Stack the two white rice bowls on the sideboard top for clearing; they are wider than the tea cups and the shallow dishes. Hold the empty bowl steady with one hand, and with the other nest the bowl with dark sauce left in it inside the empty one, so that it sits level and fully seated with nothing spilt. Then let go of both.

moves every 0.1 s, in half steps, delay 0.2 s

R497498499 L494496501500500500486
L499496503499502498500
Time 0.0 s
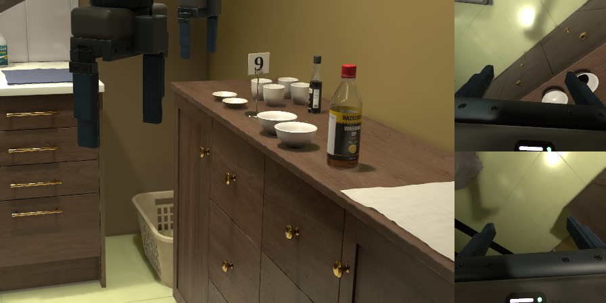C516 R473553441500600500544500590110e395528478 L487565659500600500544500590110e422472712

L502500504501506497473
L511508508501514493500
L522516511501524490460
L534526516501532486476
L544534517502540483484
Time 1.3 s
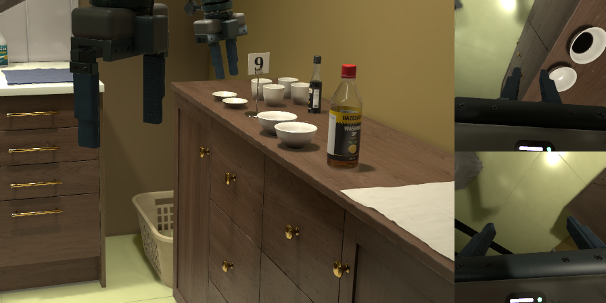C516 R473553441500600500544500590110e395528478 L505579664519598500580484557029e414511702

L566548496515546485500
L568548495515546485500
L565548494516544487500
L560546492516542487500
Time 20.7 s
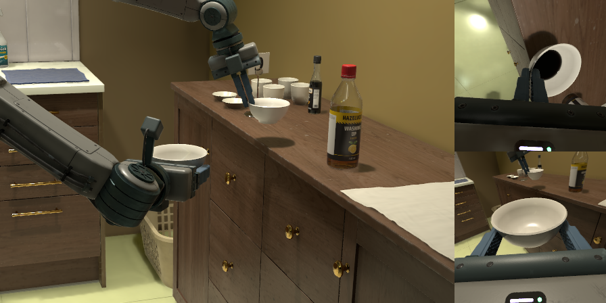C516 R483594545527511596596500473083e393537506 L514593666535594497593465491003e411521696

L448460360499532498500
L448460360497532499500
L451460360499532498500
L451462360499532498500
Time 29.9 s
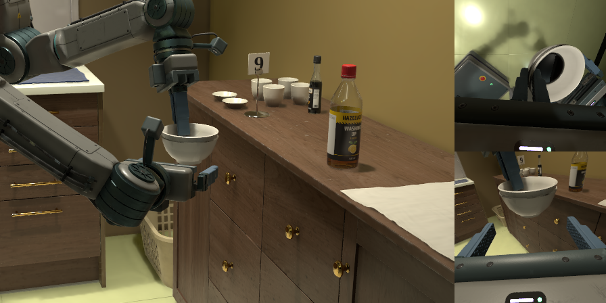C516 R483594545527511596596501473110e393537506 L484585571514594469534466412006e401560632

L569512638497478499500
L570516637499476498500
L570516637499476498500
L569514635499476498500
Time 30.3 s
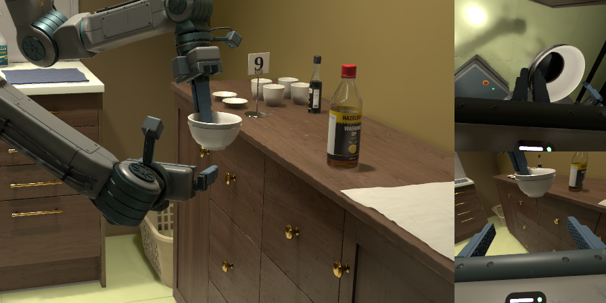C516 R483594545527511596596501473110e393537506 L495586592517594470544465417006e409552655

L569514635499478498500
L570516637499478498500
L570516637499478498500
L572516636499476498500
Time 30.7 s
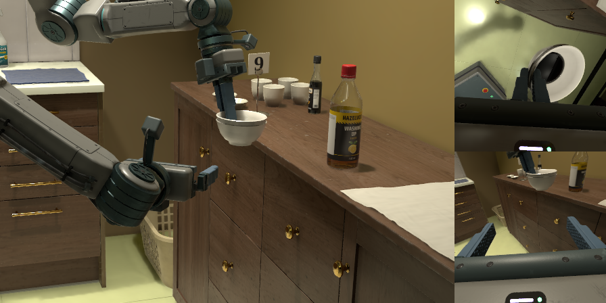C516 R483594545527511596596501473110e393537506 L507590613520594472554465423006e414543670

L572514636499476498500
L572514636500476500500
L572514636500478500500
L571516634499478498500
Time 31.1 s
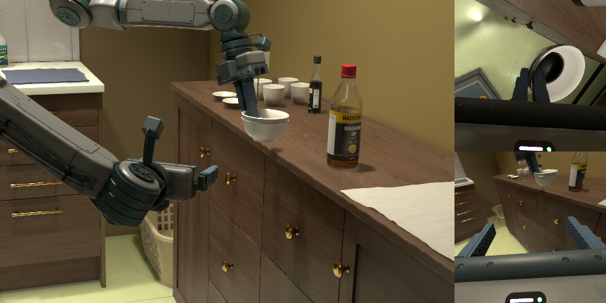C516 R483594545527511596596501473110e393537506 L518594635523594474563465431006e420535677

L571516634499478498500
L570516633499478498500
L564518620499482498500
L554522603501486497500
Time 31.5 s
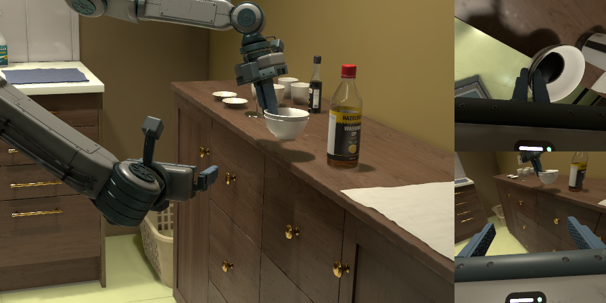C516 R483594545527511596596501473110e393538506 L530597656526594477571465439006e428530677

L539528572
L524532548
L511530524499498498500
L502522508
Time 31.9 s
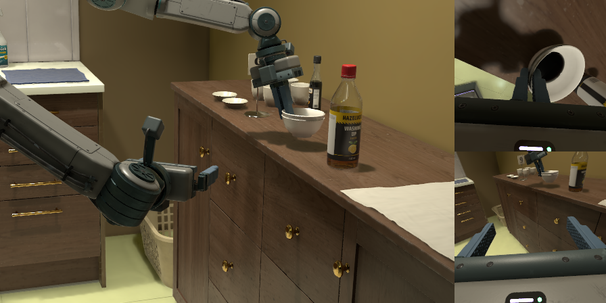C516 R483594545527511596596501473110e393538506 L539602672528594479576465444006e437526672

L498514501
L497506499
L496502497
L495502498
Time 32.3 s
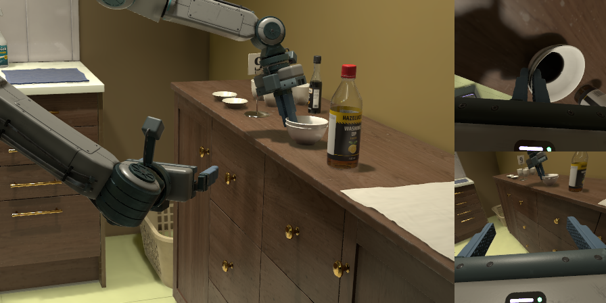C516 R483594545527511596596501473110e393538506 L541607674528594479576465445006e440526669

hold
hold
hold
hold
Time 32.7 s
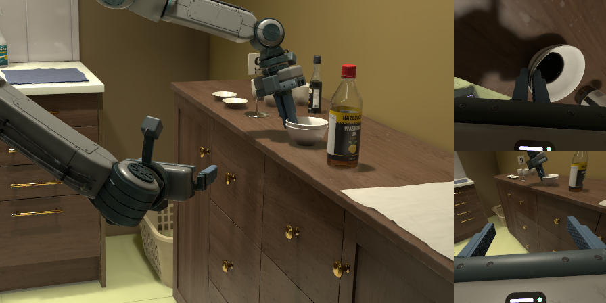C516 R482594545527511596596501473110e393537506 L541607674529593479575464445006e440526669

hold
R496494500 L495502498501500502500
R494492501
hold
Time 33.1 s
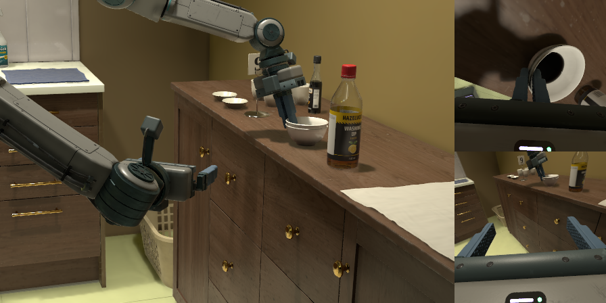C516 R482594545527511596596501473110e393537506 L541607674529593479575464445006e440526669

hold
hold
hold
hold
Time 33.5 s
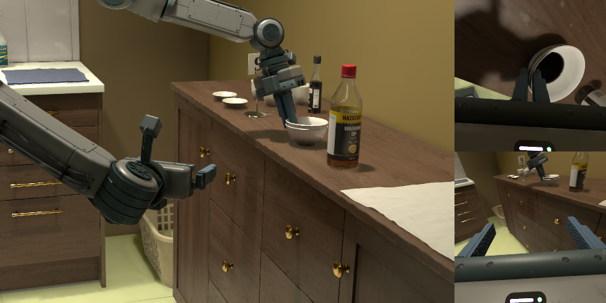C516 R482593545527511596596501473110e391539507 L541607674529593479575464445006e440526669

L496502497499500503516
hold
hold
hold
hold
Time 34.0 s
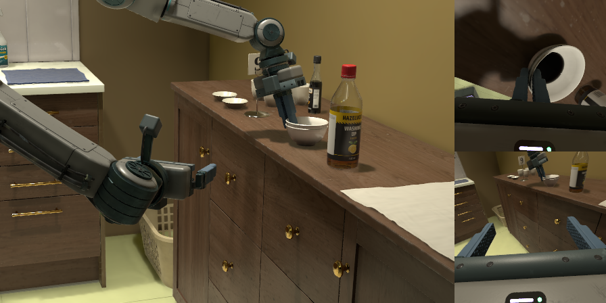C516 R482593545527511596596501473110e391539507 L541607674529593479575464445006e441526668

L496498497
hold
L493486499
L490478503
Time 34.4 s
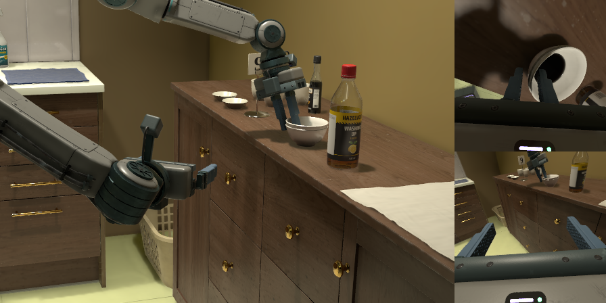C516 R482593545527511596596501473110e391539507 L541608674528594479576465445022e441526668

L488462507
L482448512
R497496499 L469428522
L452410533500500500538
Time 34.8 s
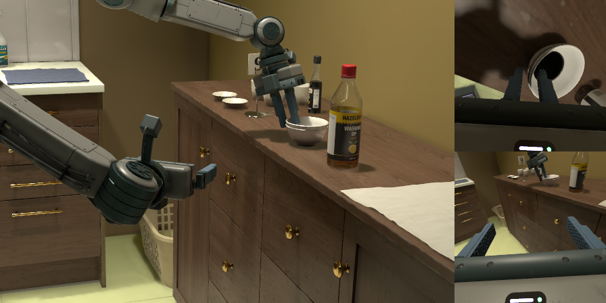C516 R482593545527511596596501473110e391539507 L540605675528594479576465445022e438526672

L436404542
L426406548
L433424539
L447444529
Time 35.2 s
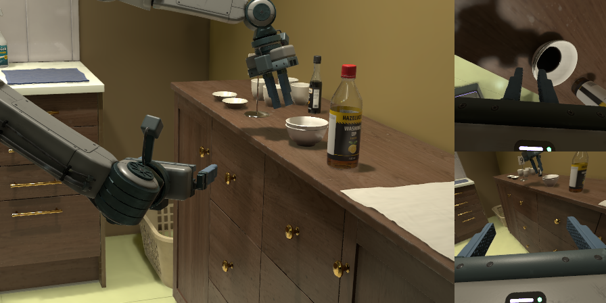C516 R482593545527511596596501473110e391539507 L533592680528594480576465445035e427519688

L467466516
hold
hold
L496494500
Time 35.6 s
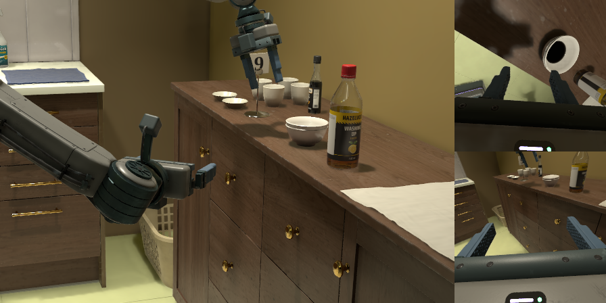C516 R482593545527511596596501473110e392539506 L526584685528594479576465445060e422511698

hold
hold
hold
hold
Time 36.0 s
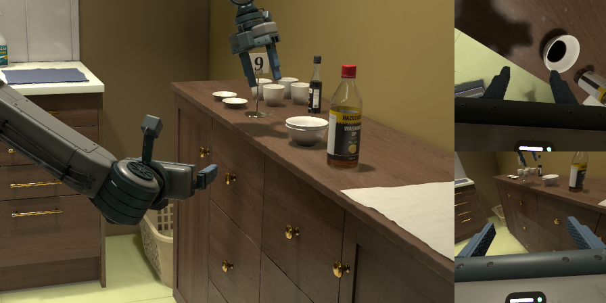C516 R482593545527511596596501473110e392539507 L526584685528594479576465445060e421510699

hold
hold
hold
hold
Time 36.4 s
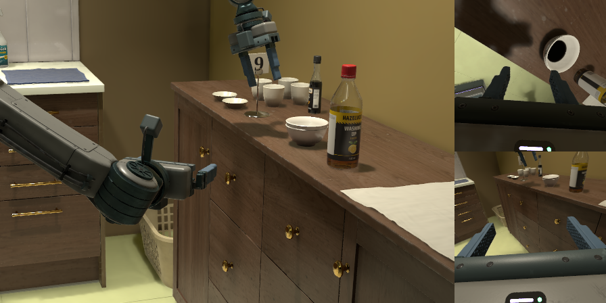C516 R482593545527511596596501473110e392539507 L525584685528594479576465445060e421511699

hold
hold
hold
hold
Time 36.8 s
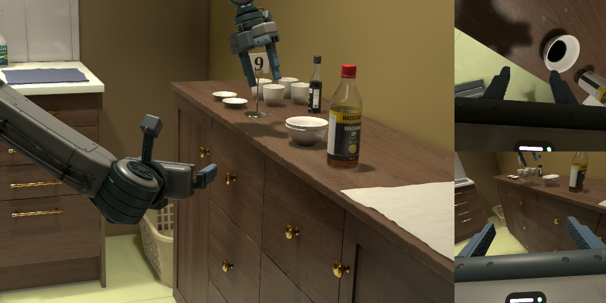C516 R482593545527511596596501473110e392539507 L525584685528594479576465445060e421511699

done
